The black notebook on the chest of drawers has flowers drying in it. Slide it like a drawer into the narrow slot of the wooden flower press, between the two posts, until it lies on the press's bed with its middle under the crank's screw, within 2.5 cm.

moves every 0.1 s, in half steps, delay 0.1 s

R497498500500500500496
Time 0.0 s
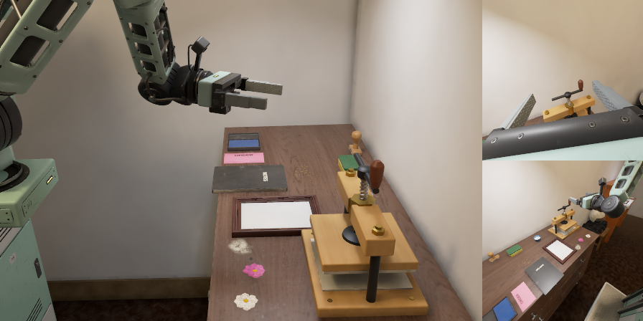C525 R515563462595507469470492405110e451493426

R496508513500496503500
R494524530499490507490
R491546554496482513500
R489562571495476520493
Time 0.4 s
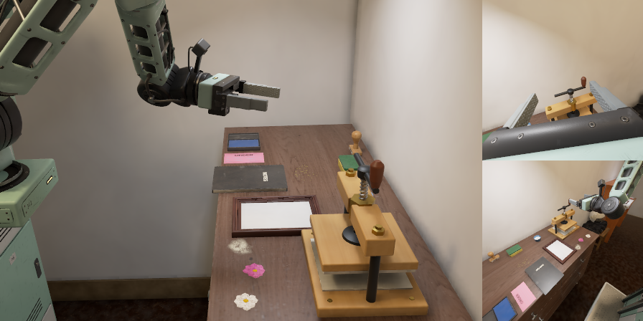C525 R515566466596510473474491404100e452494427

R488574587495472523500
R485580593494470524492
R483582596495468526500
R483582596495466526493
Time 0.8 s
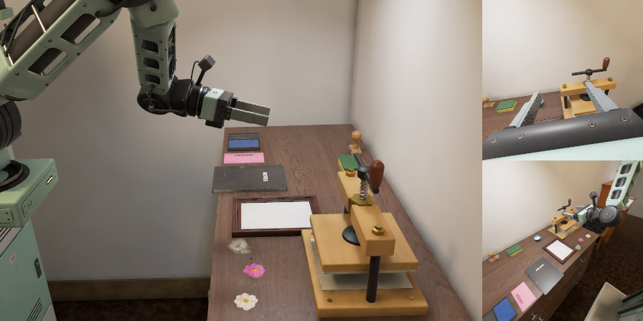C525 R513581483597524491495485401085e459501432

R483582596494466527500
R481584594494468527493
R481580594495468526500
R480582593495468526493
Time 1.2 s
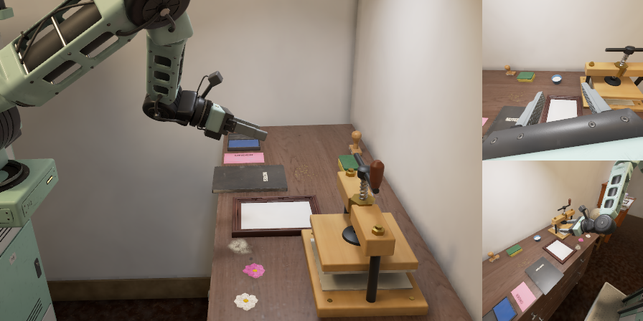C525 R510598502590542511519483403071e466510437

R480582593495466526500
R480580593495466526493
R480580593495466526500
R478580591495468526493
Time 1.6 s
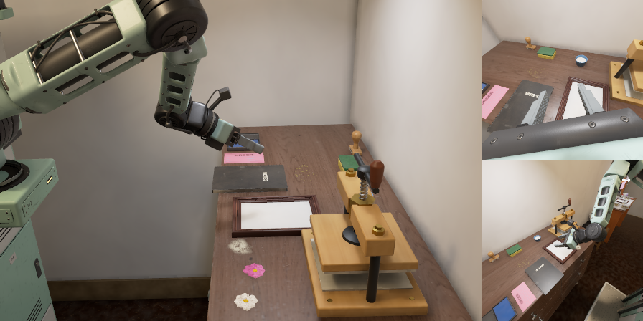C525 R506614520577557528543485411057e472520443

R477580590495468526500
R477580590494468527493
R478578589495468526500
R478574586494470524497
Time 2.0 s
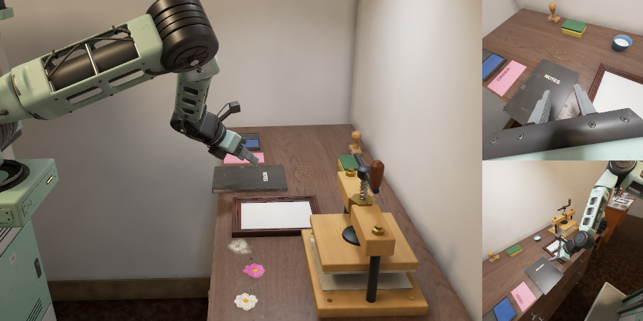C525 R503631538558571541564492423043e475531451

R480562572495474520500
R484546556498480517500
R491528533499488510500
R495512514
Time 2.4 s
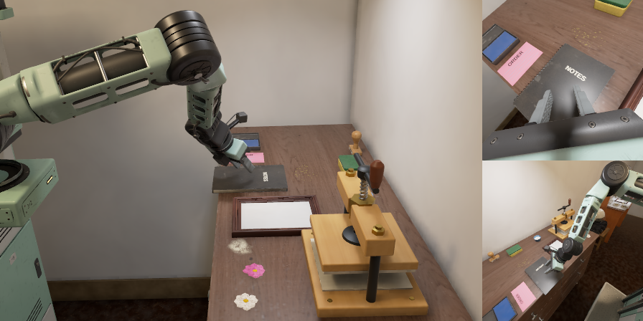C525 R500643552541578547576499435040e475539461

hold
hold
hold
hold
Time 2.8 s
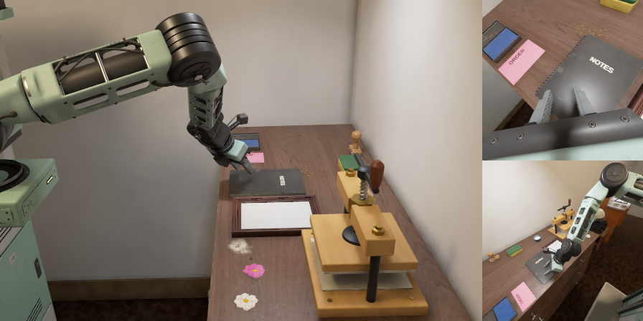C525 R499644553540579547577500436040e475540462

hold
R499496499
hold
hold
